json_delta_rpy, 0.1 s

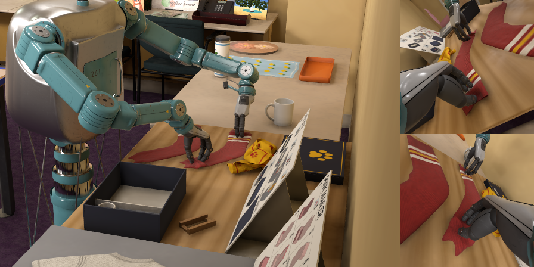R 471 42 16, 0 0 -100, 54 84 0, 19, tips 15 30 125, 21 63 126, 4 64 126. L 515 325 16, 0 0 -100, -28 96 0, 20, tips 15 -28 125, 21 -63 126, 4 -63 125. Base. Camera 1234 -1656 865, -38 85 -38, 91 41 2

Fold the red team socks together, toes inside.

{"right": {"grip": 0.09, "thumb": {"thumb_x": 0.0, "thumb_y": 1.8, "thumb_z": 0.0}, "index": {"index_x": 0.0, "index_y": -1.9, "index_z": 0.0}, "middle": {"middle_x": 0.0, "middle_y": -1.4, "middle_z": 0.1}}, "left": {"grip": 0.11, "thumb": {"thumb_x": 0.0, "thumb_y": -1.2, "thumb_z": 0.0}, "index": {"index_x": 0.0, "index_y": 1.6, "index_z": 0.1}, "middle": {"middle_x": 0.0, "middle_y": 1.3, "middle_z": 0.0}}}
